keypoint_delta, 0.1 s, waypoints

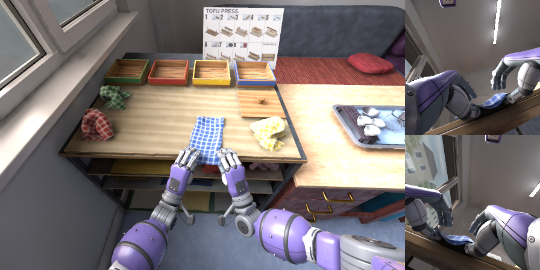R 57 511 330, -40 11 91, 0 -99 12, 26, tips 15 26 124, 21 68 125, 4 68 125, -13 67 122. L -21 512 333, 45 11 89, -1 99 -12, 23, tips 15 -28 125, 21 -66 126, 4 -66 125, -13 -66 122. Base. Head 0 50. Camera 541, 0 77 64, 100 0 0

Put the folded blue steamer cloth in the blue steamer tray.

R498500500502498501502507501t500503500i500500500m500498500r500497500 L501501501500494501500505500t500496500i500505500m500503500r500503500 B500500500 E496501
